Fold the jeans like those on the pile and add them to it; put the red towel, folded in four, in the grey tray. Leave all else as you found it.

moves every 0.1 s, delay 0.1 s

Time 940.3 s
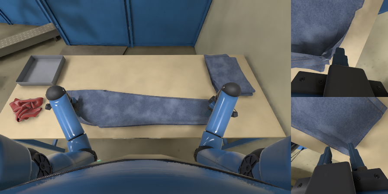C560 R600685333498600496581504558043e566649267 L400685328500600495501495400000e439649265 E500560

R511497506501516499500 L481496506
R511497507501516499506 L481497507501500501500
R512498507501516499500 L480498507
R512498507501517499505 L480498506501500500500
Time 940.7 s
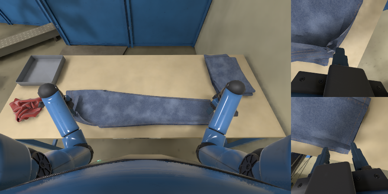C560 R605684336498600498593502537054e568648271 L391684331500600496501496400000e434647269 E500560

R512498507501517499500 L479498507502500500500
R512499507501516499504 L479499507
R511499507501515499500 L480499507501500500500
R510499507501513500503 L483499506
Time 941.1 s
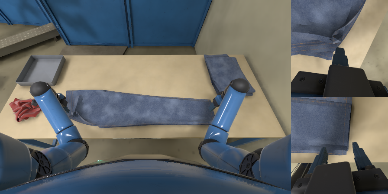C560 R609684339499600499599501515063e570647273 L383684334500600498501498400000e430646273 E500560

R508499505500511500500 L486499505
R506499504500508499500 L489499504501500501500
R504500502
R501500500501501500500
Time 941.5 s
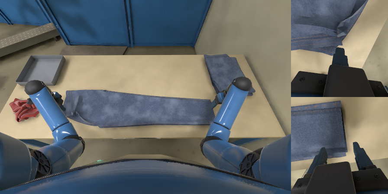C560 R612684341500600500600500500066e573645276 L377684336500600499501499400000e426644276 E500560

L500499500
R500500500500500500500
hold
L500501500
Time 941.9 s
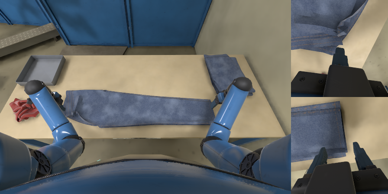C560 R613684342500600500600500500066e573645276 L377684336499600499501499400000e426644276 E500560

L500504501
L500507502
L500511503
L500514504
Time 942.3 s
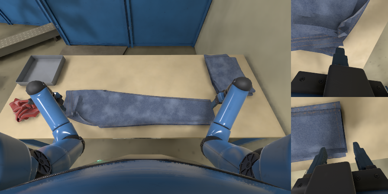C560 R612684342500600500600500500066e573645276 L377687337500600499501499400000e426644276 E500560

L500517504
L500518504501500499500
L500518503
L499518502
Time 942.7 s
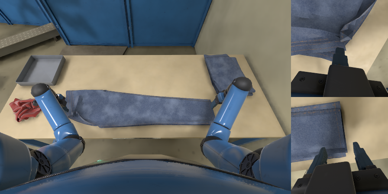C560 R612684342500600500600500500066e573645275 L377695338501600500501500400000e426644276 E500560

L499519502
L499519501
L499517501
L499515500
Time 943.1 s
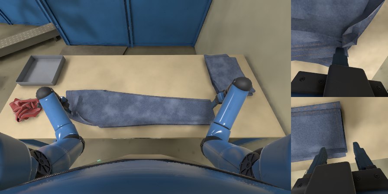C560 R612684342500600500600500500066e573645276 L377703339501600500501500400000e426644276 E500560

L499512500
L499509499
hold
L500501500
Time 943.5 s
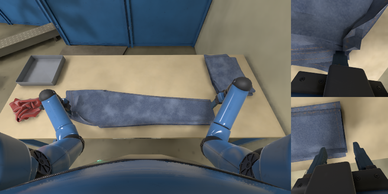C560 R612684342500600500600500500066e573645276 L376707339501600500501500400000e426644277 E500560

hold
L500501500
hold
L498501500
L495501500
L493501501
